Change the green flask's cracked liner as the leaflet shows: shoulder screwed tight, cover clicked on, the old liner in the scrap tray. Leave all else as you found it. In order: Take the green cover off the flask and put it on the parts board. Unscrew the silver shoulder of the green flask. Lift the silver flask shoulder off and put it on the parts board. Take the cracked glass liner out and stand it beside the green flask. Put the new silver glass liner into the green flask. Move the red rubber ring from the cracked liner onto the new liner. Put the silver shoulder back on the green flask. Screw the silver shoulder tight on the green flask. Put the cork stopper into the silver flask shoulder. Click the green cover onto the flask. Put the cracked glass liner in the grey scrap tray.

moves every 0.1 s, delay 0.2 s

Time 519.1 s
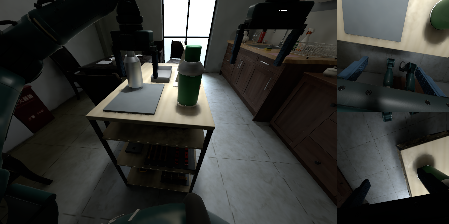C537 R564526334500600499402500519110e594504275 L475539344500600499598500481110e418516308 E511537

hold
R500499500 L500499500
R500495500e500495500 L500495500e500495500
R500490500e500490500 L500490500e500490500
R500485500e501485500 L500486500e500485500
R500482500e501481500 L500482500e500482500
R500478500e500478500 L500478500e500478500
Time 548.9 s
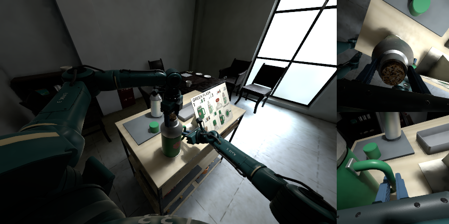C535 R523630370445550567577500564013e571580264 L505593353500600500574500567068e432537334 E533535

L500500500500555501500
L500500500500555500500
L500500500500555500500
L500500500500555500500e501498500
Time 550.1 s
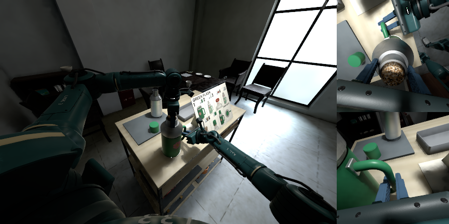C535 R523630370445550567577500564013e570580264 L505594353500600500485500401068e432538335 E533535

L500500500500555501500e500500500
L500500500500555500500
L500500500500555500500
L500500500500555501500e500499500
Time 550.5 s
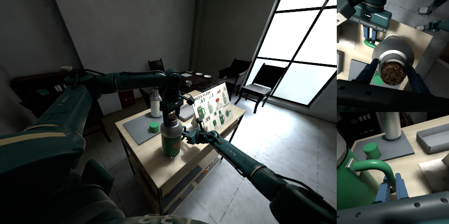C535 R523630370445550567577500564013e571580264 L505593353500600500418500443068e432539335 E533535

L500500500500554501500
L500500500500555500500
L500501500500555500500
L500500500500555500500e500500500
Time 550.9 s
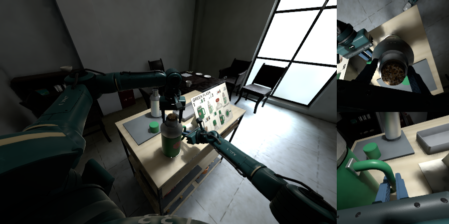C535 R523630370445550567577500564013e570580264 L505593353500600500402500521068e432540335 E533535

L500500499500556500500
L500499500500543500500
L500500500500520500500
hold
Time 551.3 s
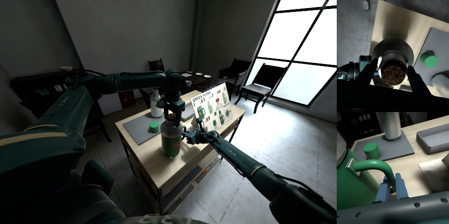C535 R523630370445550567577500564013e570580264 L505594353500600500441500581068e432540335 E533535

hold
L500500500500500500460
L500500500500500500460
L500500500500500500460
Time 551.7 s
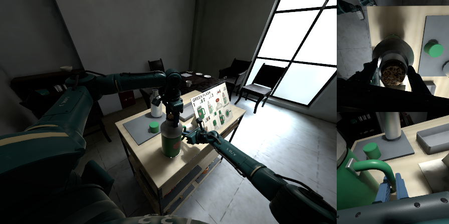C535 R523630370445550567577500564013e570580264 L505594353500600500456500590067e432541335 E533535

L500500500500500500490
L500500500500487500490
L500500500500466500490e501497500
L500500500500451500500
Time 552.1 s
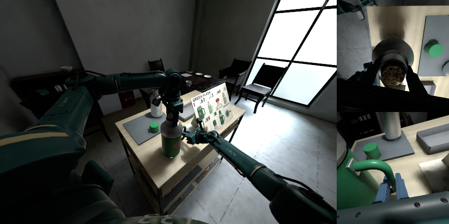C535 R523630370445550567577500564013e570580264 L505594353500600500455500589057e432541335 E533535

L500500500500445500500
L500500500500445500500e500498500
L500500500500446499500
L500500500500445499500
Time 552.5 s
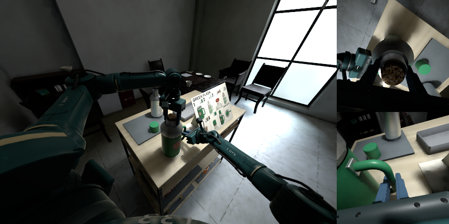C535 R523630370445550567577500564013e570580264 L505593353500600500407500537057e432540335 E533535

L500500500500445499500e501498500
L500500500501445499500
L501500500501446499500
L501500500501445499500e498497499
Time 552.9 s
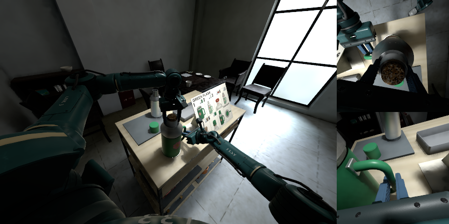C535 R523630370445550567577500564013e570581264 L505594353500600500410499457057e432539335 E533535

L501500500501445499500
L501500500501445499500
L501500500501445499500
L500500500501445499500e498497499
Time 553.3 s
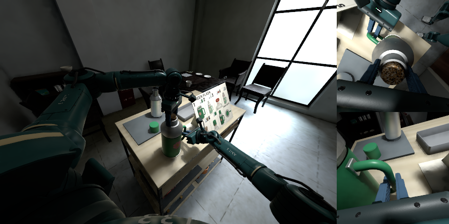C535 R523630370444549567577500564013e571580264 L505593353499600499470499405057e432538335 E533535

L500500500501445499500
L501500500501446499500
L501500501501446500500
L501500501501446500500e501498500
